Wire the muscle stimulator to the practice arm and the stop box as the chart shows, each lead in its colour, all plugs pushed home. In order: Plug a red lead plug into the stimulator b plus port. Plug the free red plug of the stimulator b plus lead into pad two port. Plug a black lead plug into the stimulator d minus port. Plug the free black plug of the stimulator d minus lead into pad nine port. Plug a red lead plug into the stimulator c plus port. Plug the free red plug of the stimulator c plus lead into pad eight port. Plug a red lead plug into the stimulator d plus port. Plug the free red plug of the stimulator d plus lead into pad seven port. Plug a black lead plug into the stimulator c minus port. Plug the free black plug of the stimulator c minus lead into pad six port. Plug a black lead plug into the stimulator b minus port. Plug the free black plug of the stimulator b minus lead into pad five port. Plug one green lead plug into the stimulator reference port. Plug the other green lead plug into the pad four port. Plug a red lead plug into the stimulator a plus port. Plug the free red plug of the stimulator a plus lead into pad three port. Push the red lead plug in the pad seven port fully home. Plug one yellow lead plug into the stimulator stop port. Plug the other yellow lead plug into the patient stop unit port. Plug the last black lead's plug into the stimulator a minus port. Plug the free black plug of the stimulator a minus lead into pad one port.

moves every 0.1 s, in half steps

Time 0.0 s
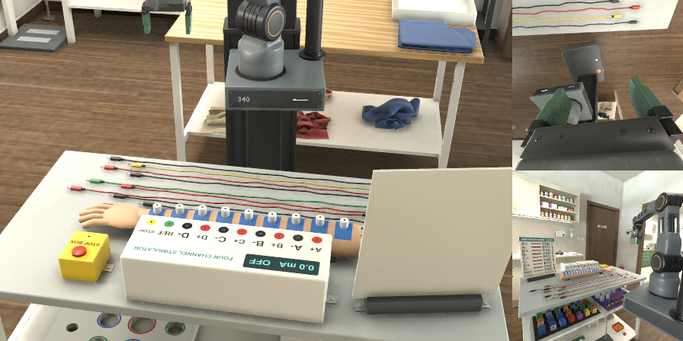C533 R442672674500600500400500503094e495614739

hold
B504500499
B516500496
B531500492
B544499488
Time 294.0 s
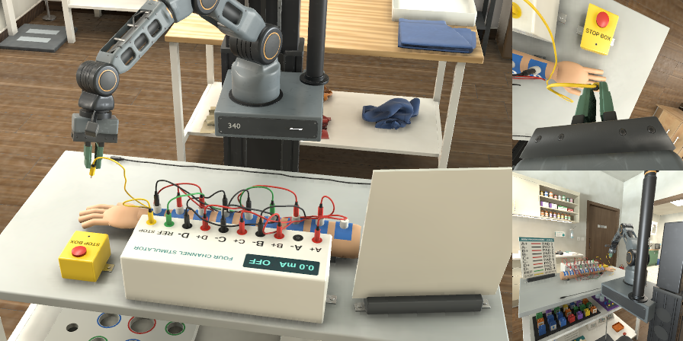C533 R406715577489593465405480475010e461643658

R492536434478522479500
R494546442478522479500
R494556454478522479500
R496562464480520479500
R496562478485514486500
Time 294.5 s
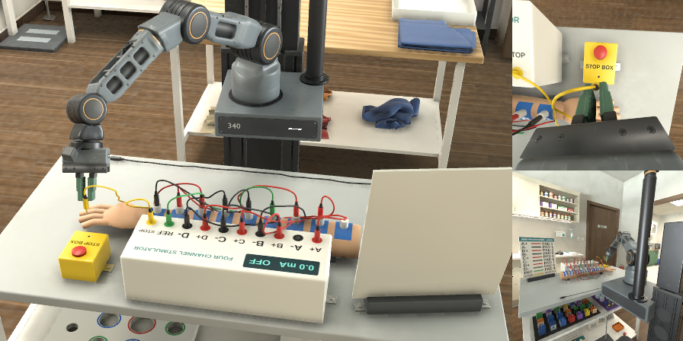C533 R404727562499586449400497496010e455658651

R498554488493508493500
R499540496
R500526498
R500512500
hold
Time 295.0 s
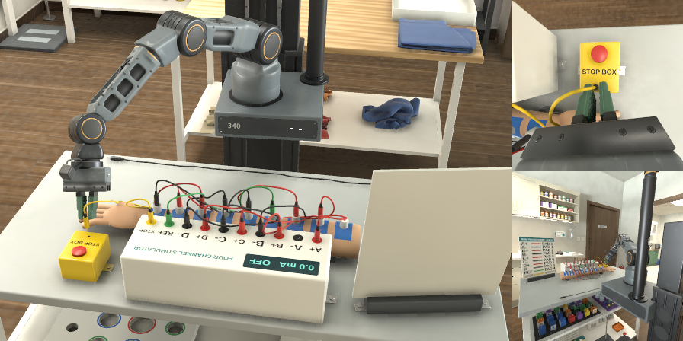C533 R404737560500584446400500500010e453664649

hold
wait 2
R500502500
R500508500
R502512498
R502512498
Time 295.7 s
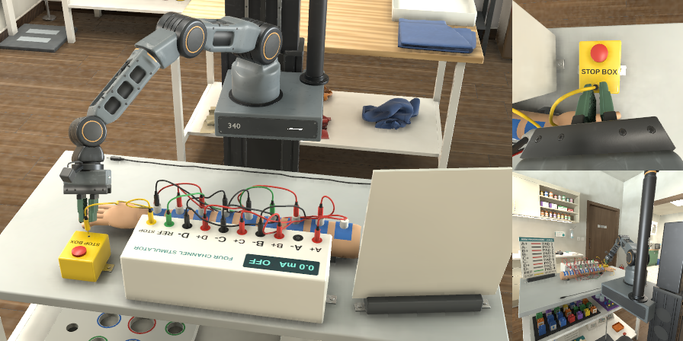C533 R404738560500584446400500500010e453664648

R500510498498500500500
R500510500
R500512502
R500512500
R500512500
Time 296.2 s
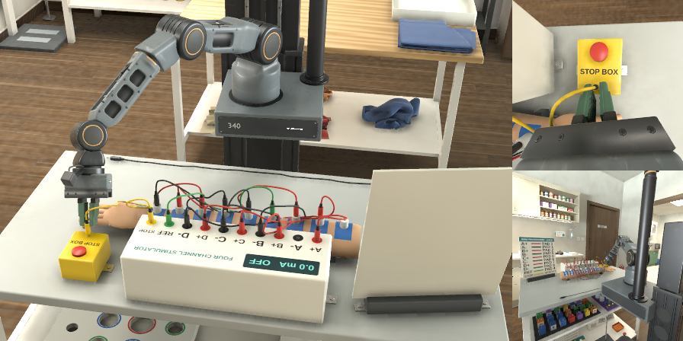C533 R404741560500584445400500500010e453666648

R500514500
R500518500
R500518500
R500518500
R500522500
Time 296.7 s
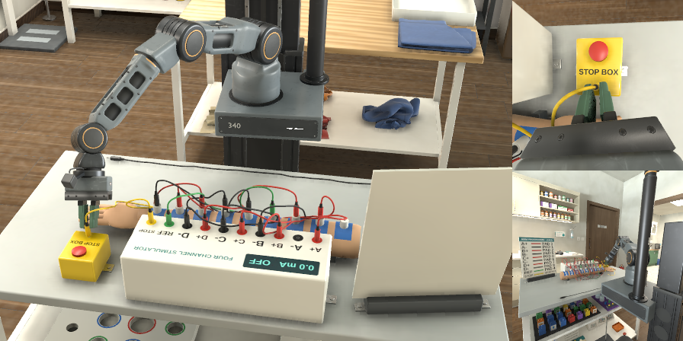C533 R404742560500583444400499500010e452667648

R500526502
R500530502
R500534502
R500502498500500500500
R500502500504500499500
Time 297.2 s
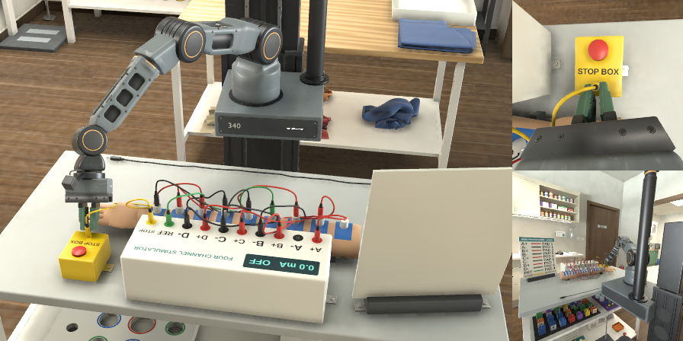C533 R404744560500583444400500500010e452667648

hold
hold
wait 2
R500500500502500500500
R500498500
hold
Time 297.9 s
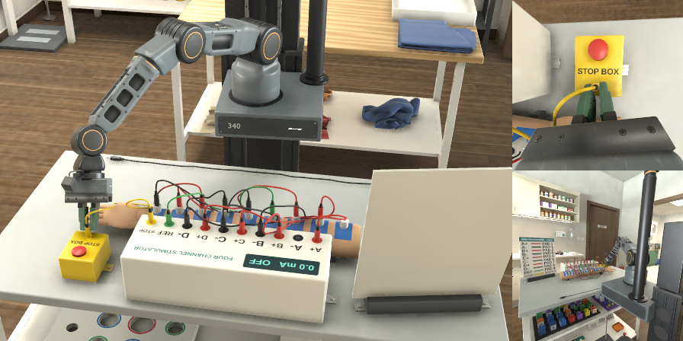C533 R404744560500584445400500500010e452668648

hold
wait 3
R502496502
hold
hold
R500498500
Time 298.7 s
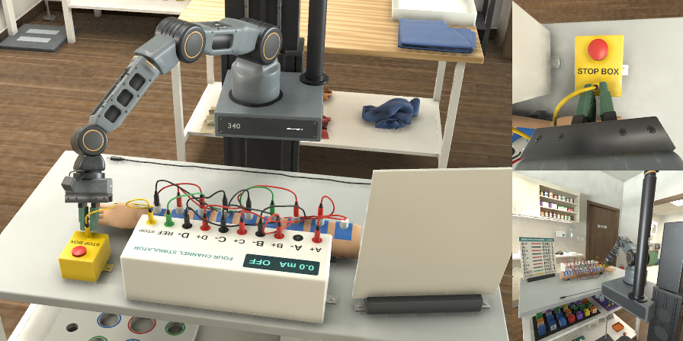C533 R404744560500584445400500500010e452667648

hold
hold
hold
R500500500
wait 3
R500500500500500500510
hold
hold
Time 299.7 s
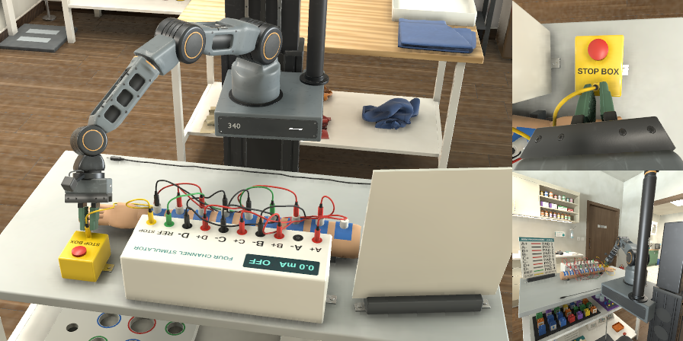C533 R404744560500584445400500500015e452668648

hold
hold
R501484504
R502458512
R502434520507494507500
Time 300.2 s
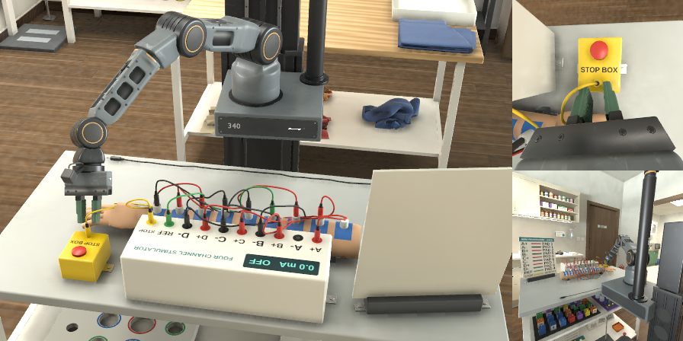C533 R404738562500584446400499499020e453664649

R501424528519486515500
R500424536524480520500
R500428549526480520524
R501436561526480520500
R502446571526478522500
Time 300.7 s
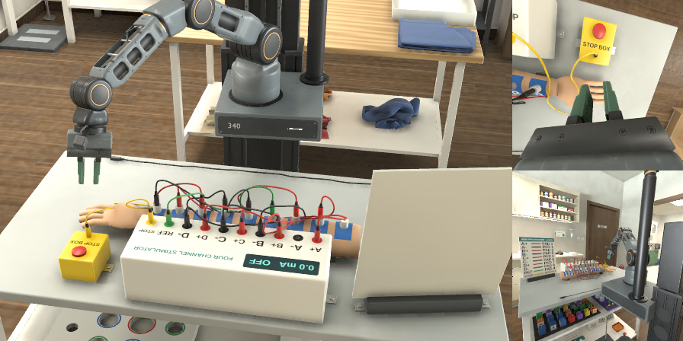C533 R404719574491593464403483480020e458649655

R504458579526478522500
R505470584526480522500
R505482588526480520500
R506490592526478520500
R504496593528478521500
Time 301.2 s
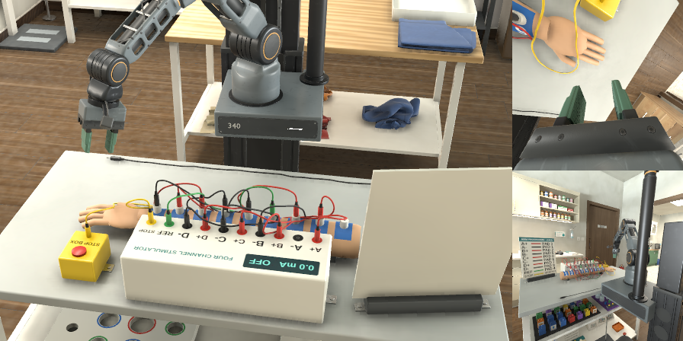C533 R406713598478596483414473457044e466634665

R504500593528480521500
R506504592526480522500
R506504594526480522500
R504502593526480520500
R504504591526478520500
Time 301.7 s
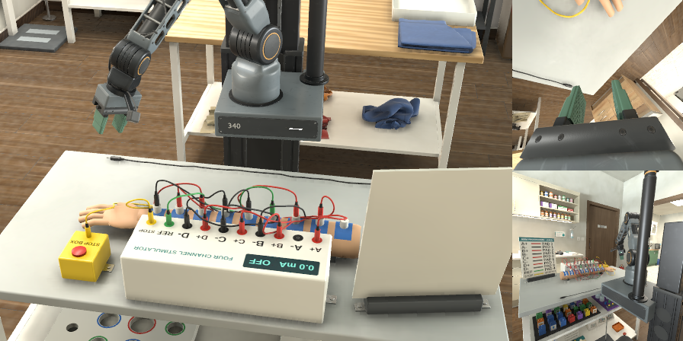C533 R407713623461592500430470435044e473624676

R506506590526478522500
R506508590526480522500
R504512591526480522500
R502516589526480522500
R500526583526480520500
